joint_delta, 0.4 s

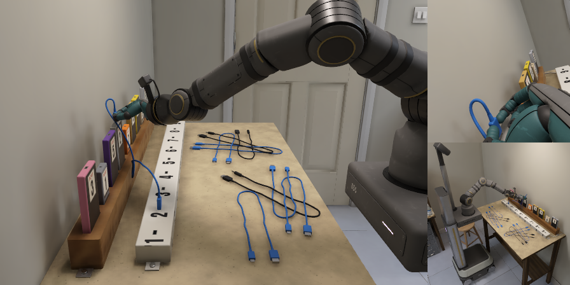R joints -19 57 -43 85 59 -18 63, 695 -201 995, 93 -4 -37, -4 -100 1, 2, tips 17 29 90, 15 50 91, 6 37 57. Torso joints 563. Base. Camera 502 697 1243, -4 -94 -33, -100 4 1

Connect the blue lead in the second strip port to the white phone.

R543482554503391461576506t497496501i499505500m500500504 B500500500
